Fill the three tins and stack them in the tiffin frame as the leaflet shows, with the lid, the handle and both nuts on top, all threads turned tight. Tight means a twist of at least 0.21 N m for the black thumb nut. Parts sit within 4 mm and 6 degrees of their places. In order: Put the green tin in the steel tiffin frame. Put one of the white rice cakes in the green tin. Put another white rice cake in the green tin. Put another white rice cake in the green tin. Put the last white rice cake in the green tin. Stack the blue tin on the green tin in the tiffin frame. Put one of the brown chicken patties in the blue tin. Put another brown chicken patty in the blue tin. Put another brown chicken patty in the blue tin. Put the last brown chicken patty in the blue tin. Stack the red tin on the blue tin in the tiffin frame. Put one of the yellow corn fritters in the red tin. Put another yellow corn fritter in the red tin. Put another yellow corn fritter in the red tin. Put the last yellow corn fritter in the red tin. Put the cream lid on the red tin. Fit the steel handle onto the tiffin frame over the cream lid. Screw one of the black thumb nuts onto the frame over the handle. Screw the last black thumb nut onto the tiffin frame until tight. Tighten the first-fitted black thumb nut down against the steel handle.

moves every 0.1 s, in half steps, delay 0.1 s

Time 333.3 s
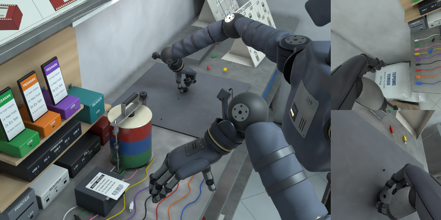C534 R524739645508599489569502573012t515526624i515563626m506544573r490540565l478539559e565647606 L506651401500600500600500507096t515512623i521394624m504394625r487393622l472396602e569647346

Rt502514497i502489497m500500497r500500497l501501497
Rt501513497m500500497r500500497l501500497
Ri502488497m500500497l500500498
Rm500500497r500500497l500500498
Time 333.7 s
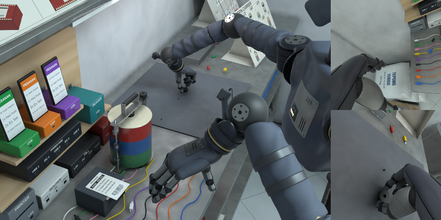C534 R524739645508599489569502573011t515528624i516564626m507544569r490540561l479539555e565647606 L506651401500600500600500507096t515512623i521394624m504394625r487393622l472396602e569647346

hold
R500498500m500500497r500501497l500501498
R500490500
R501476499t502512497m500500497l500501498
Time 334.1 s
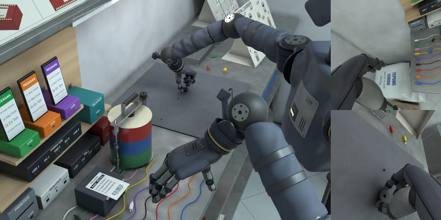C534 R524739645509599489569502573011t515528624i516564626m507544566r490541558l479540553e566646607 L506651401500600500600500507096t515512623i521394624m504394625r487393622l472396602e569647346

R501456499r499501499
R499436499500498500500
R484420493500494500500m500501499r500501499l500501499
R466414486500490500500
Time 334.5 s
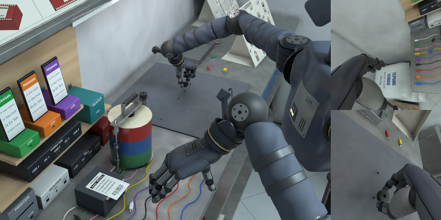C534 R523727645508599489568502574011t516528624i516564626m507544564r490542557l478541551e571642609 L506651401500600500600500507096t515512623i521394624m504394625r487393622l472396602e569647346

R442424476500482500500
R424440466500476500500
R415448457500472500500e452482480
R415450457500472500500e448480476
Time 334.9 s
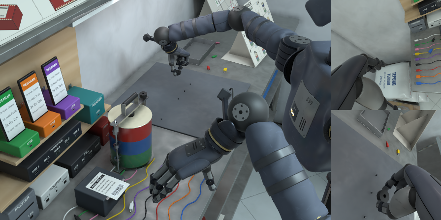C534 R510712639510599490556503583012t516528624i516564626m507545563r490542556l478542551e565639607 L506651401500600500600500507096t515512623i521394624m504394625r487393622l472396602e569646346

R418452455500470500500e451482476
R420450450500470500500e455486474
R421450446500468500500e456482473
R424454443500468500500e458482472
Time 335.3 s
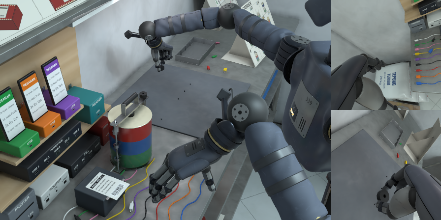C534 R492701629512599492536503593012t516528624i516564626m507545563r490542556l478542551e555635601 L506651401500600500600500507096t515512623i521394624m504394625r487393622l472396602e569647346

R428454439500468500500e459478470
R429454435500466500500
R432456432501464501500
R438458429501464501500
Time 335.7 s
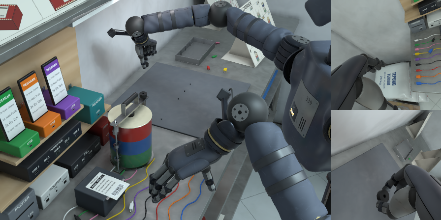C534 R476691615514599496511503599012t516528624i516564626m507545563r490542556l478542551e546631594 L506651401500600500600500507096t515512623i521394624m504394625r487393622l472396602e569647346

R444460426500464500500
R448462422499464501500
R454464419499464501500e476478473
R458466418500464500500e477476472
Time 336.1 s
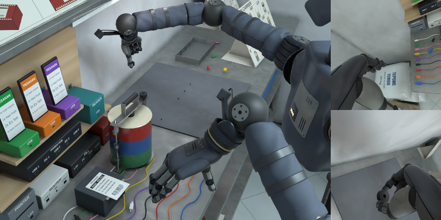C534 R464682599514599500484503599012t516528624i516564626m507545563r490542556l478542551e540627588 L506651401500600500600500507096t515512623i521394624m504394625r487393622l472396602e569647346

R463470415500464500500e479480473
R469472412499464501500
R475476409499464501500
R480476409500464500500
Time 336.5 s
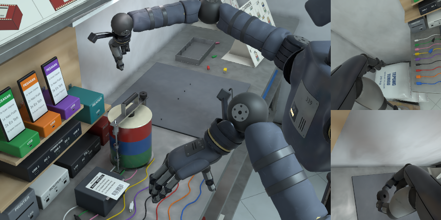C534 R456676580513599503457503590012t516528624i516564626m507545563r490542556l478542551e536623583 L506651400500600500600500507096t515512623i521394624m504394625r487393622l472396602e569647346

R485480408500464500500
R489482404500464500500e485486476
R495484401499464501500e489480477
R502486400499464501500
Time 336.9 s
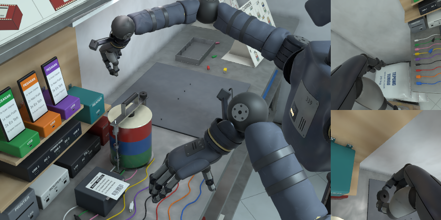C534 R453671559512599507434502575012t516528624i516564626m507545563r490542556l478542551e533620578 L506651401500600500600500507096t515512623i521394624m504394625r487393622l472396602e569647346

R507488400500466500500
R510490397500466500500
R513496397499464499500
R517498401499466499500e487488473
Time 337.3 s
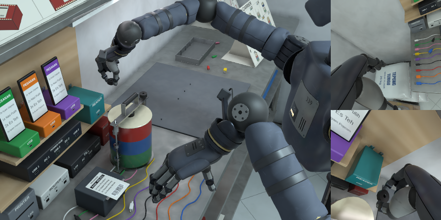C534 R454669537509599510417502555012t516528624i516564626m507545563r490542556l478542551e530619572 L506651401500600500600500507096t515512623i521394624m504394625r487393622l472396602e569647346

R519498411500472500500
R517498427499478501500
R516500442497482500500
R513500456499484499500
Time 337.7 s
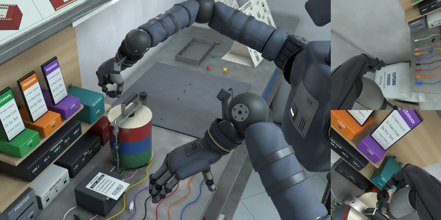C534 R458669518507599512407502537012t516528624i516564626m507545563r490542556l478542551e528617567 L506651400500600500600500507096t515512623i521394624m504394625r487393622l472396602e569647346

R507500476
hold
hold
hold
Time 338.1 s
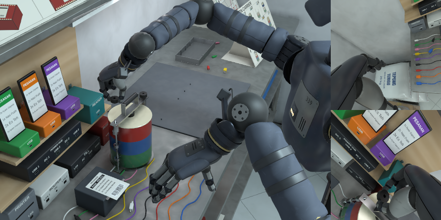C534 R459669514507599512405503532012t516528624i516564626m507545563r490542556l478542551e527617566 L506651401500600500600500507096t515512623i521394624m504394625r487393622l472396602e569647346

hold
hold
R500500503
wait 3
R499508499
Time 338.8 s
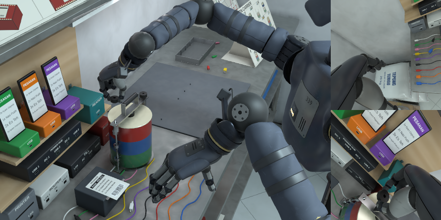C534 R459669514507599512405503532012t516528624i516564626m507545563r490542556l478542551e527617566 L506651401500600500600500507096t515512623i521394624m504394625r487393622l472396602e569647346

R500518497
R499534496501500501500
R497546494e493514493
R497550494e493514493
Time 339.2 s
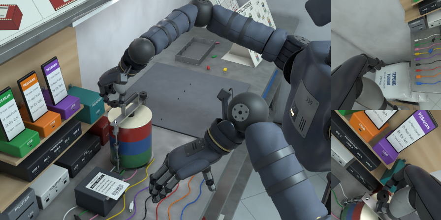C534 R459676513507599512405502532012t516528624i516564626m507545563r490542556l478542551e526620566 L506651401500600500600500507096t515512623i521394624m504394625r487393622l472396602e569647346

R500544497
R500534500
R501522501
R500510500
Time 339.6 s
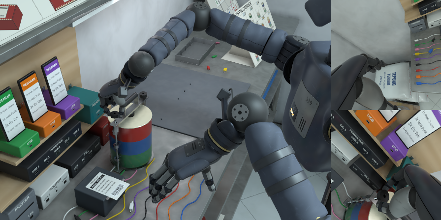C534 R459684513507599512405502532012t516528624i516564626m507545563r490542556l478542551e525623565 L506651401500600500600500507096t515512623i521394624m504394625r487393622l472396602e569647346

hold
hold
hold
R500504503
R500508503
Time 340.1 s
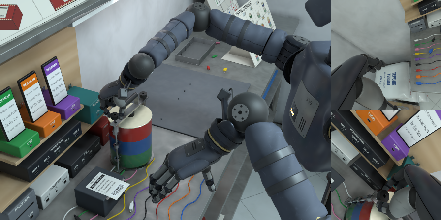C534 R458684513506599512405502532012t516528624i516564626m507545563r490542556l478542551e525623565 L506651400500600500600500507096t515512623i521394624m504394625r487393622l472396602e569647346

R501510501500502500500
R500510500
R500510500
R500510500
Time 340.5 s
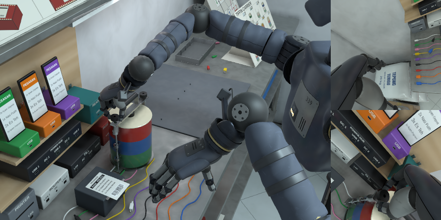C534 R458686513506599512406502533012t516528624i516563626m507545563r490542556l478542551e525624565 L507651400500600500600500507096t515512623i521394624m504394625r487393622l472396602e569647346

hold
hold
hold
R501500501
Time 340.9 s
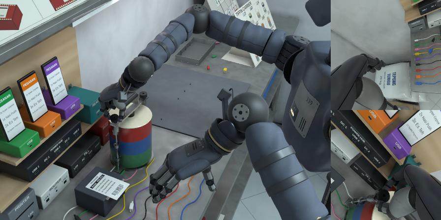C534 R458686513506599512406502533011t516528624i516564626m507545563r490542556l478542551e525624565 L506651400500600500600500507096t515512623i521394624m504394625r487393622l472396602e569647346

R501492501499498499500
R501490501494490500500
R501492501492482500500
R501494504489478500500
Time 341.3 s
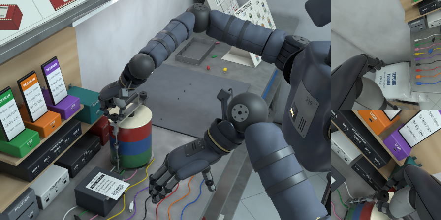C534 R458685513506599509404503526011t516528624i516564626m507545563r490542556l478542551e526624568 L506651400500600500600500507096t515512623i521394624m504394625r487393622l472396602e569647346

R503498506487474501500
R501500507484470501500
R500500506484470501500e524510541
R500500506486470500500
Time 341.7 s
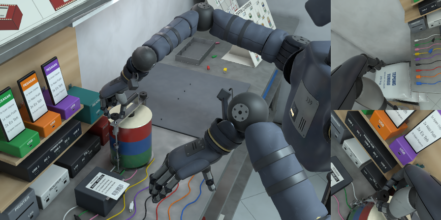C534 R458685514504600500400504505011t516528624i516564626m507545563r490542556l478542551e531627577 L506651401500600500600500507096t515512623i521394624m504394625r487393622l472396602e569647346

R501500504486470500500
R501500504487476501500
R500500503490482501500
R500498500494490500500
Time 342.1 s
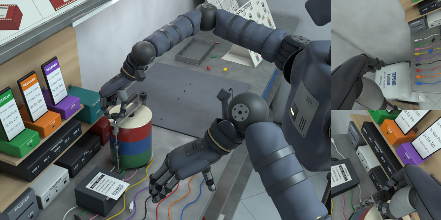C534 R459685514505600492401503485011t516528624i516564626m507545563r490542556l478542551e534630582 L506651401500600500600500507096t515512623i521394624m504394625r487393622l472396602e569646346

hold
R500500500
hold
R501500501500502500500
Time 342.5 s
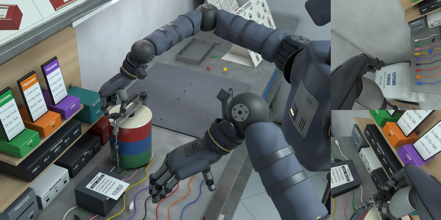C534 R458685514505600491401503484011t516528624i516564626m507545563r490542556l478542551e535630583 L506651400500600500600500507096t515512623i521394624m504394625r487393622l472396602e569646346

R501500501503506500500
R501500499510510501500
R501500496516516501500
R501500493518520501500
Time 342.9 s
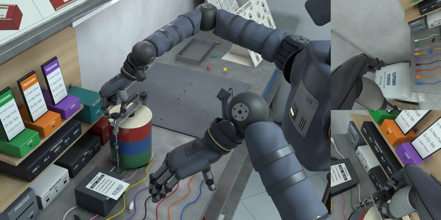C534 R459685515504600497400503492011t516528624i516564626m507545563r490542556l478542551e533628580 L506651401500600500600500507096t515512623i521394624m504394625r487393622l472396602e569646346

R500500494520522503500e479480465
R501500496520522503500
R500500497517518503500
R500500497513512501500
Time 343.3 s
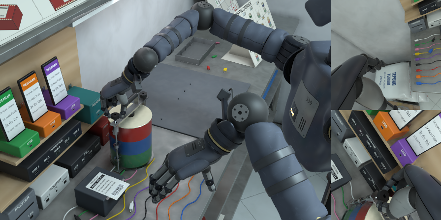C534 R459685514502599510400501508011t516528624i516564626m507545563r490542556l478542551e529625573 L506651400500600500600500507096t515512623i521394624m504394625r487393622l472396602e569647346

R500500500508506500500
hold
hold
hold
R500502500
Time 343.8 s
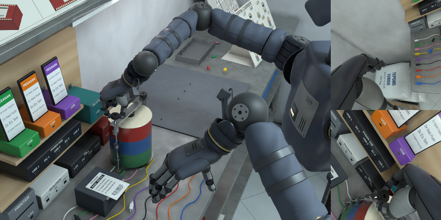C534 R459685514503599514401501511011t516528624i516564626m507545563r490542556l478542551e528624571 L506651401500600500600500507096t515512623i521394624m504394625r487393622l472396602e569647346

R501504499
R501506499
R500508500
R500508500
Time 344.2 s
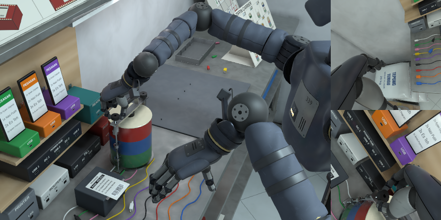C534 R459686514503599514401501511011t516528624i516564626m507545563r490542556l478542551e528625571 L506651400500600500600500507096t515512623i521394624m504394625r487393622l472396602e569647346

R500510500
R501508501
R501506501
hold
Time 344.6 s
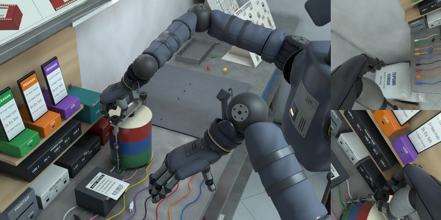C534 R458688514503599514401501511011t516528624i516564626m507545563r490542556l478542551e527626571 L506651400500600500600500507096t515512623i521394624m504394625r487393622l472396602e569647346

hold
hold
R501502501500516503500t503513497i502485495r499501500
R503502500500536506500t502515496i502483494e487492473
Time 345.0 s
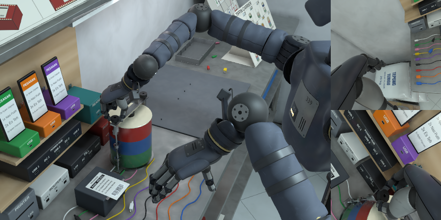C534 R459688514502599514401500515011t516528624i516564626m507545563r490542556l478542551e527626570 L506651401500600500600500507096t515512623i521394624m504394625r487393622l472396602e569647346

R501502499501558507500
R501502499501578510500
R501502499503588511500
R503502500503586511500e471508419
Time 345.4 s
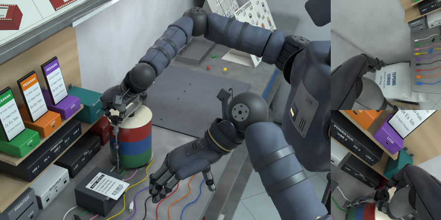C534 R459688514502599513423493563011t515529624i515564626m507545563r490543556l478542551e521626558 L506651400500600500600500507096t515512623i521394624m504394625r487393622l472396602e569647346

R503502500503568508500
R503500500503544506500t502511497i502487496
R503500500501508501500t501503499i501495499
R501500501500474497500t500499500i500501500
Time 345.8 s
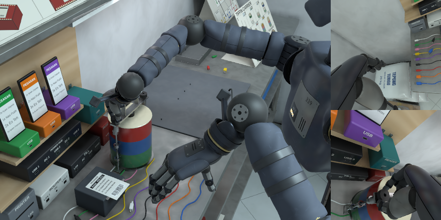C534 R459688514503599513447490584011t516530624i515566626m507545563r490543556l478542551e519627550 L506651400500600500600500507096t515512623i521394624m504394625r487393622l472396602e569647346

R500500503499440493500t500497501i500501500
R499500501497416489500t499496500i500502499e525482571
R500500500497404486500t499496500i500503500
R501500501497402486500t499494500i500506500m500499505r500498503l500498504
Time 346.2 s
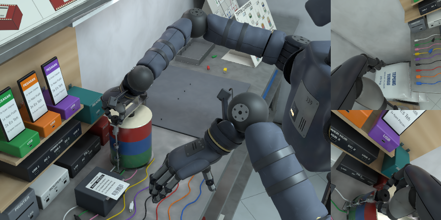C534 R459688514503599514410497543017t516525624i515569626m507545563r490543556l478542551e524625563 L506651401500600500600500507096t515512623i521394624m504394625r487393622l472396602e569647346

R500498500497402489500t499497500i500504500m500500506r501497504l500499503
R500498500496404487500m500500506r500498506l501498505e535508564
R499498501496408487500m500500506l501499503
R497498500497412489500i500499500r500499503
